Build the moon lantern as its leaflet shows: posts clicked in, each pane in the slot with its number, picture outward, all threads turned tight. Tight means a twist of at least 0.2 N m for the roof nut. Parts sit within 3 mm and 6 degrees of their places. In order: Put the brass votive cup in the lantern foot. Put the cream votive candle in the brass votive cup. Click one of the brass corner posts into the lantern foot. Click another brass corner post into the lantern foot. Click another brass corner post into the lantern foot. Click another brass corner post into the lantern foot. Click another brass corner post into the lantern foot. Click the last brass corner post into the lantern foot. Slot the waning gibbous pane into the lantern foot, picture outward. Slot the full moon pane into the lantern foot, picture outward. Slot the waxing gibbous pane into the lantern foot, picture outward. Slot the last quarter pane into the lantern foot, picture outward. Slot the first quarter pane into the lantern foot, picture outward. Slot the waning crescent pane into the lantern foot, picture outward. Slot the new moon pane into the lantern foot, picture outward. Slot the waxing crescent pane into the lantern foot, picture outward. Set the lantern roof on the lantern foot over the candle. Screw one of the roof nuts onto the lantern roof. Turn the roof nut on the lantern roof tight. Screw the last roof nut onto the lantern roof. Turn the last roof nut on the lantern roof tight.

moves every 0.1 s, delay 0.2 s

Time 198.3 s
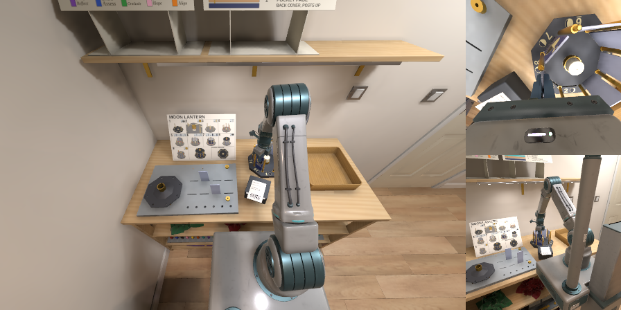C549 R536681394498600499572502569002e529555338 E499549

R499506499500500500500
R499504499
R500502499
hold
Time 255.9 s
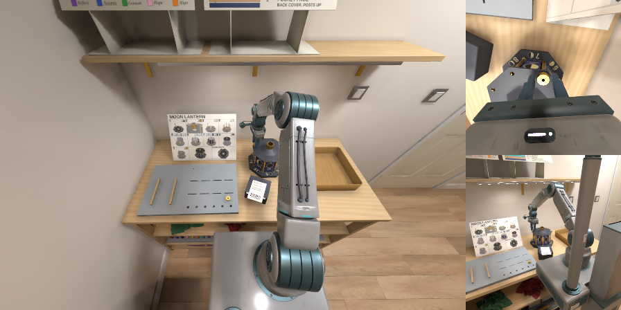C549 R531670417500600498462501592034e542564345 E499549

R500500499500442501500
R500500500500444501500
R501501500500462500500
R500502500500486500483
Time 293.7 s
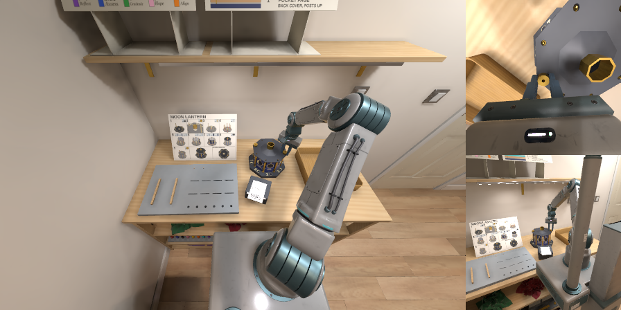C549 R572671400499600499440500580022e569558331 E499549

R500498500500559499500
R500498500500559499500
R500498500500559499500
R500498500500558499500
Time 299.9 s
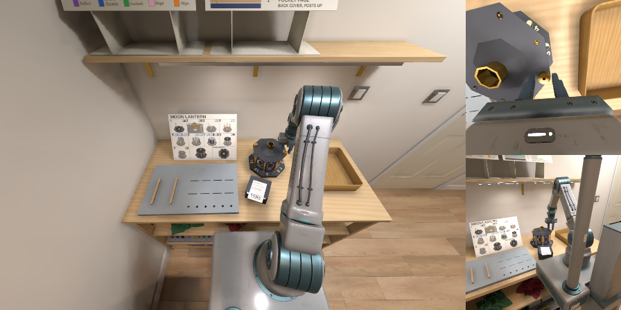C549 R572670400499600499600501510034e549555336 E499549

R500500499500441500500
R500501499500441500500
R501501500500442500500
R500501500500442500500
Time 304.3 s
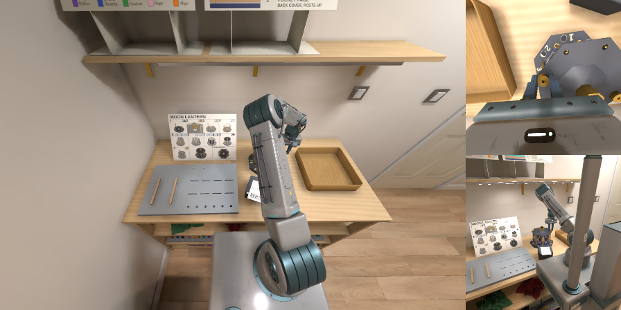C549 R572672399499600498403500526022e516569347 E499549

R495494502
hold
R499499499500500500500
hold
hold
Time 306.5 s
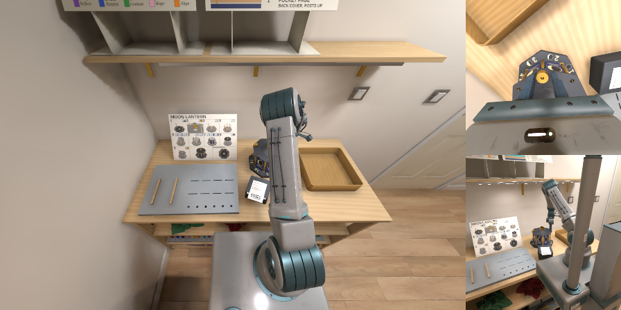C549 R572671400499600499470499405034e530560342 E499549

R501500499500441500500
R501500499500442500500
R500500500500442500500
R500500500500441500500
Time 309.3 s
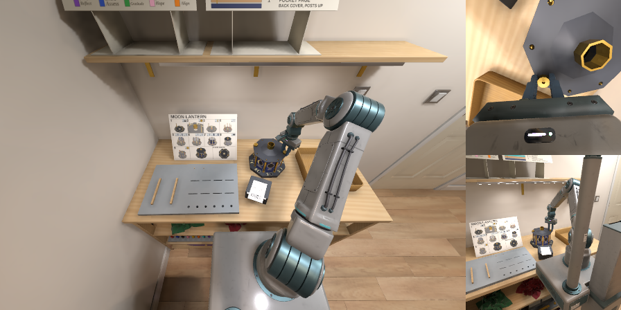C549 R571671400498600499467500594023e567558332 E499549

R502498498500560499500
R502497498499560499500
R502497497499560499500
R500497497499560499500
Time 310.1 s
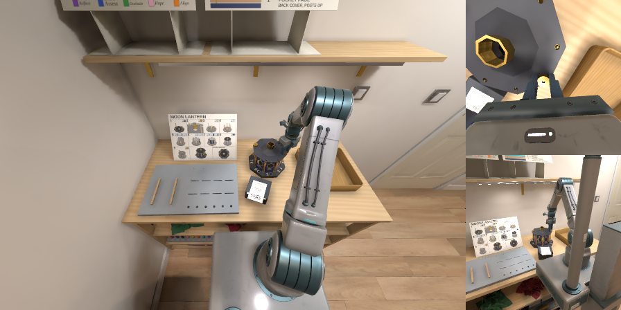C549 R572672400499600500597501523022e551556336 E499549

R498496496499560500500
R498496497499560500500
R497495497499560500500
R496495498499559500500
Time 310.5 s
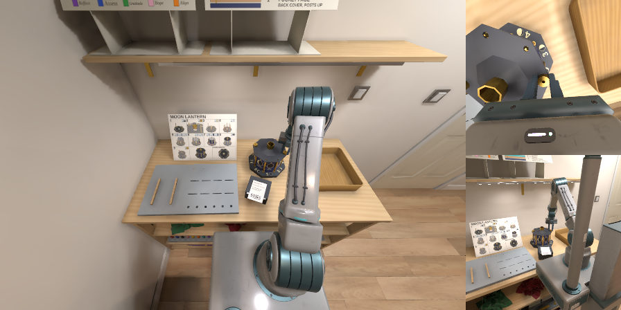C549 R572672400499600500582501443022e542557339 E499549

R496495499500559500500
R495495499500559501500
R495495500500559501500
R495494500500559501500
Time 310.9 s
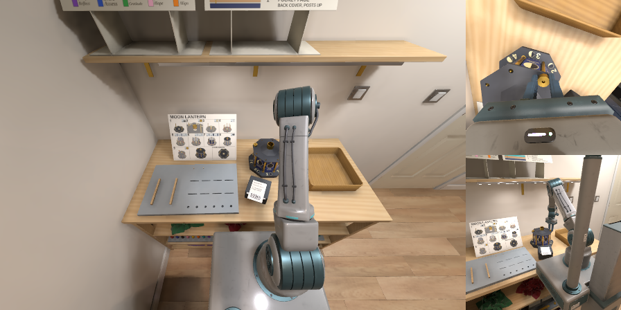C549 R573672399499600499513499401022e534559341 E499549

R494494501500560501500
R494494501500560501500
R494494502500559501500
R494494503501559500500
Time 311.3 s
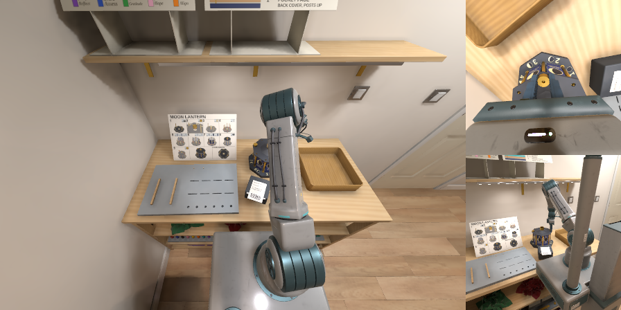C549 R573673399499600498435498424022e526563344 E499549

R494494503501559500500e478510504
R494494503501559500500e478511504
R495494503501559501500e481512504
R495493503501547501500
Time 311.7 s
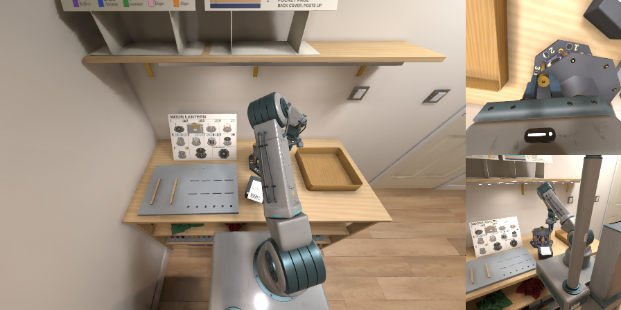C549 R573673398499600498400500508022e518568346 E499549

R495493503501525500500
hold
hold
hold
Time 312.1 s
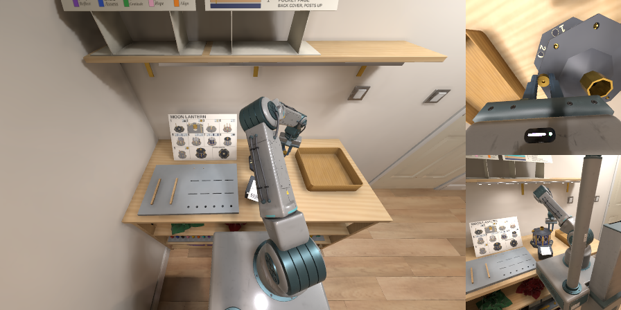C549 R573673399499600498408500539022e515571347 E499549

R499499500500500500500
hold
hold
R498499500
R500500500
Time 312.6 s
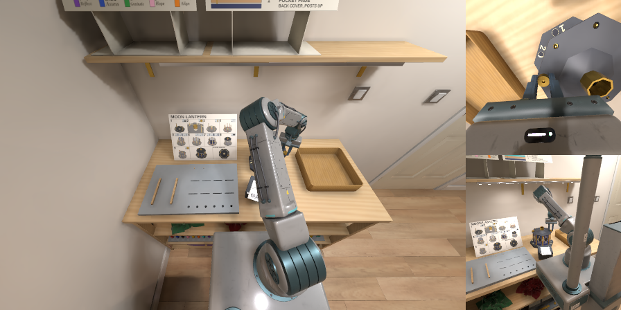C549 R573673399499600498408500539022e515571348 E499549

hold
hold
hold
R498497502501478501512
R496494503501457501500
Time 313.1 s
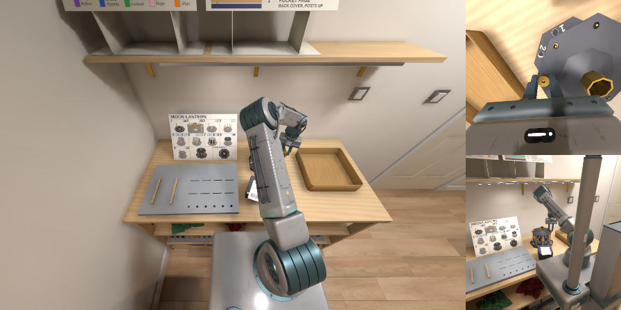C549 R573673399499600498408500539022e516571348 E499549

R497494502501446500500
R499498500500445500500
R500500500500445500500
R502500500500445500500
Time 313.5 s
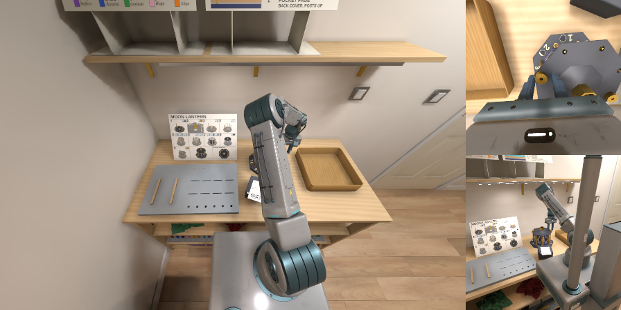C549 R572671400499600499402499482034e521565345 E499549

R501500499500445500500
R500500499500445500500
R500500500500445500500
R500500500500445500500
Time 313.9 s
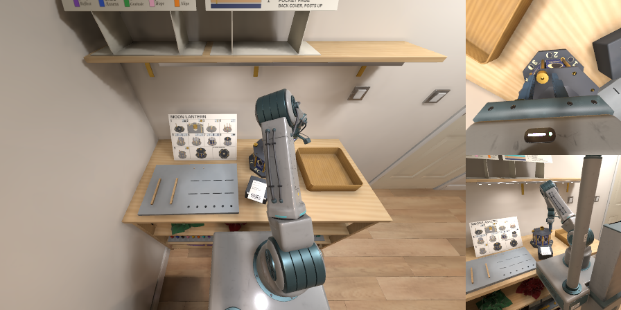C549 R572671399499600499443499418034e528561343 E499549

R500500500500445500500
R500500500500449500500
R500500499500467501500
R500500500500491501483
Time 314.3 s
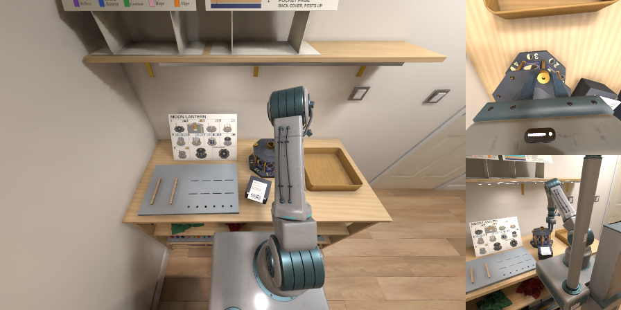C549 R572671400499600499526499404034e535558341 E499549

R500500500500520500500
R500500500500543500500
R499500501500554500500e478508506
R499500501500557500500
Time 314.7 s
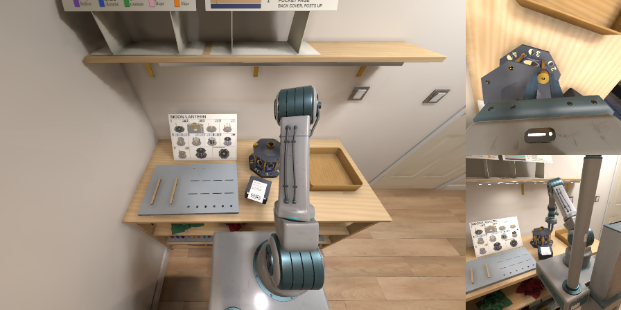C549 R572671399499600499518499402023e534559341 E499549

R499500500500557500492
R499499500500557500500
R498499500500556500500
R498499499500554500500
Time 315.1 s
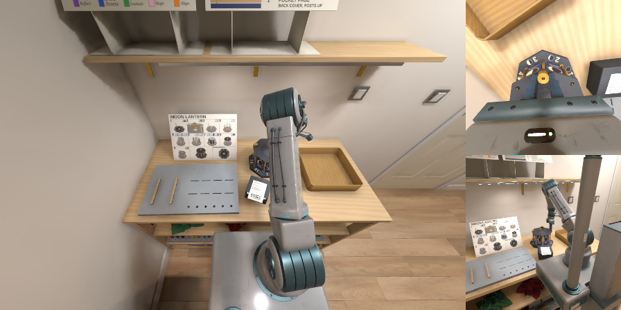C549 R572671400499600499434499425022e526562343 E499549

R497499499500542500500
R497499499499530501500
R496499499499523501500
R496499499499519501500
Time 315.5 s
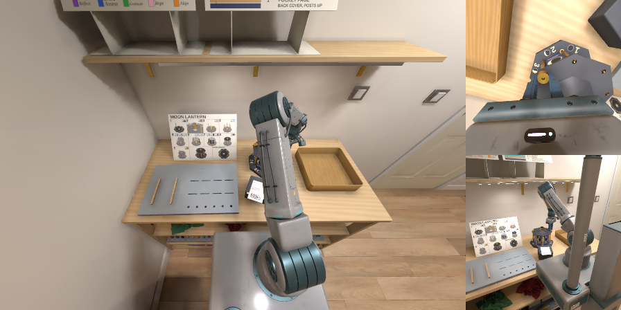C549 R572672400499600500404499473022e520566345 E499549

R496499499500512501500
hold
hold
R495499499500505501500
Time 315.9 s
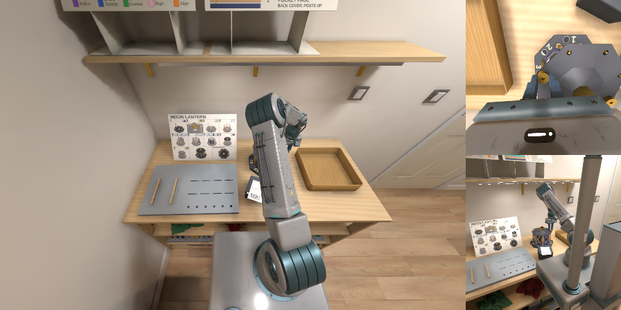C549 R573672400499600499400499496022e519567346 E499549

R495499499500511501500
R495499499499514501500
R495499499499513501500
R495499499500508501500
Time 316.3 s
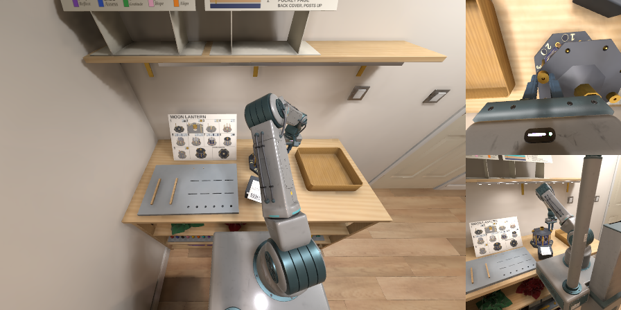C549 R573672400500600500400500506022e518568346 E499549

hold
hold
R494499499499506501500
R494499499499511501500
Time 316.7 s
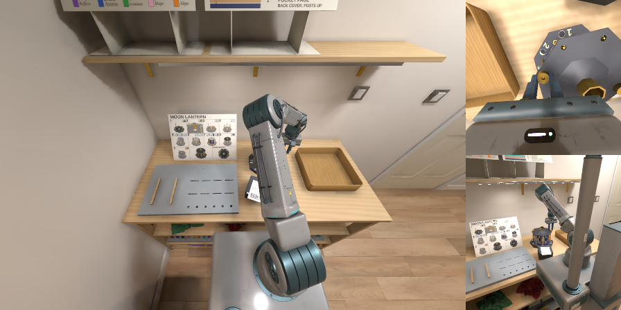C549 R573672400500600500401500516022e517568346 E499549

R494499499499513501500
R494499499500513501500
R494499499500509501500
hold
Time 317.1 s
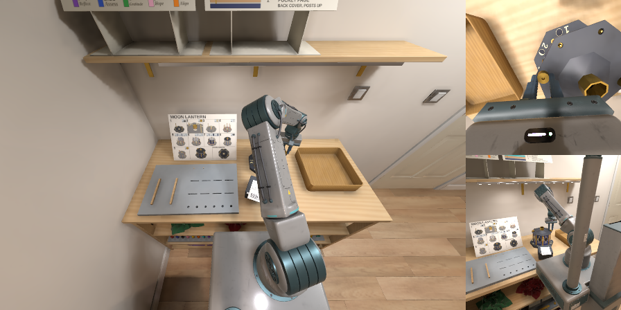C549 R573672400500600499405500530022e516569347 E499549

hold
R494499499499505502500
R494499499499511502500e495504501
R494499499500514502500e493505501
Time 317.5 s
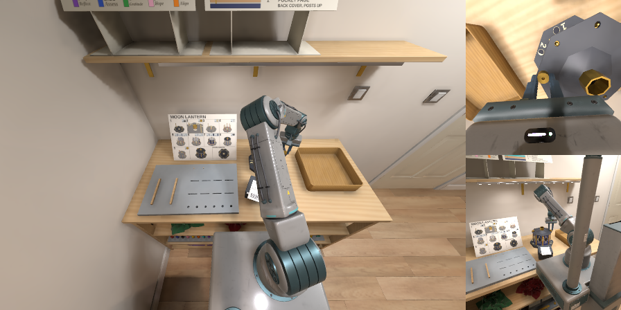C549 R573672400500600499407500538022e515570347 E499549

R493499499500513501500e494503501
R493499499500509501500
hold
hold
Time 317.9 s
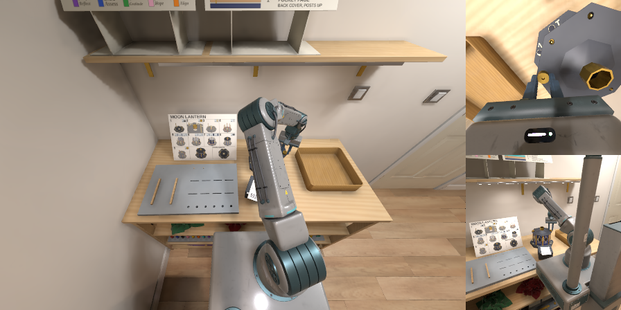C549 R573672399501600499414501552022e513571347 E499549

R499499500500500500500
hold
hold
hold
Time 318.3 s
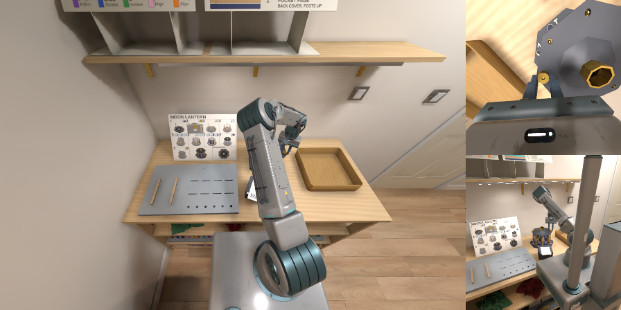C549 R574672400501600500415501553022e514572348 E499549

R500500500500500500500
hold
hold
hold
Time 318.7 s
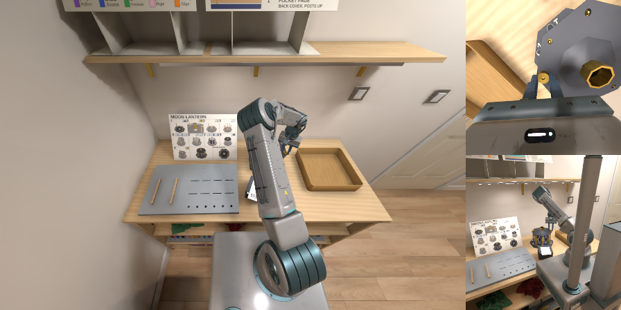C549 R574672400501600500415501553022e514572348 E499549

R499500500500500500518
hold
hold
hold
hold
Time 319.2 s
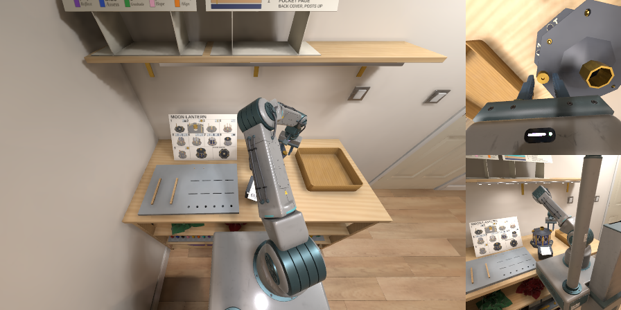C549 R574672400501600500415501553040e514572348 E499549

R499491499499500502500
R496476499499500502520
R495464496500492501500
R494461492500479500500
R495461488500469500500
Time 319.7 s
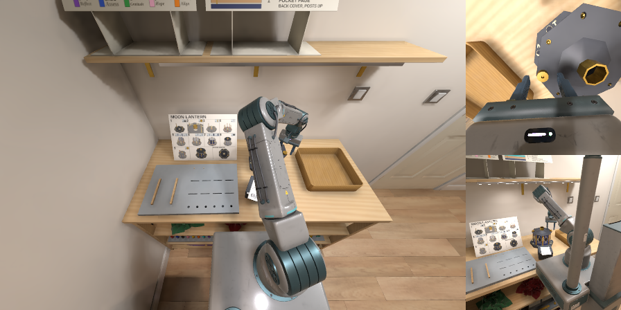C549 R573666399499600499415500553060e513567345 E499549

R497462487500464499500
R497471487500465499500
R497485489500468500500
R499496492500478500500
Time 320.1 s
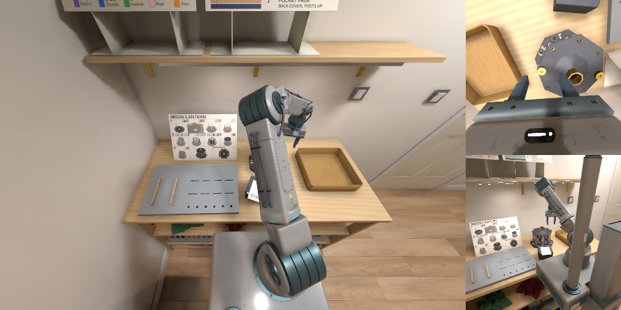C549 R571650395500600500401500511060e514554335 E499549

hold
R499499499500498500500
hold
R500500500
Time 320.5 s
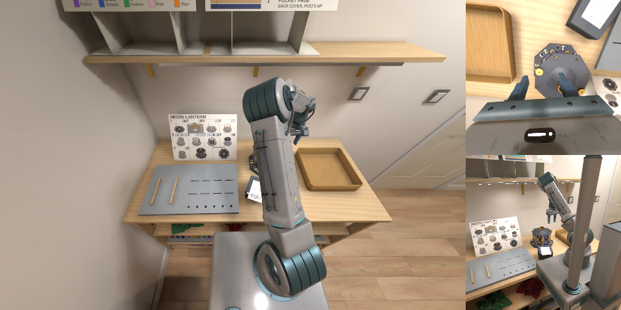C549 R570648392500600500401500485060e516551333 E499549

hold
hold
hold
hold
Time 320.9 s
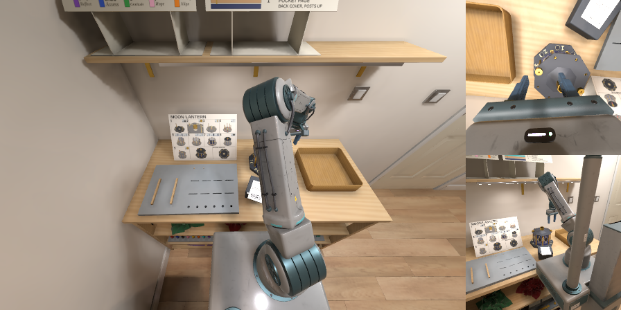C549 R570648392500600500401500485060e516551333 E499549

hold
hold
hold
hold
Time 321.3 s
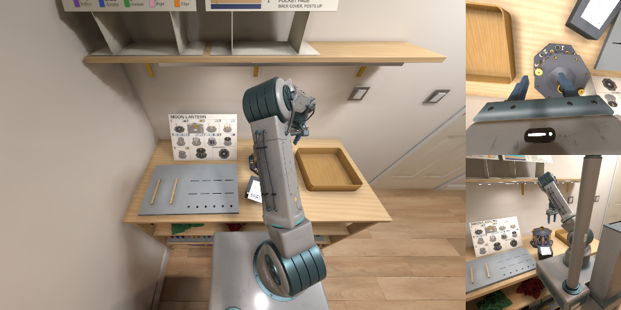C549 R570648392500600500401500485060e516551333 E499549

done
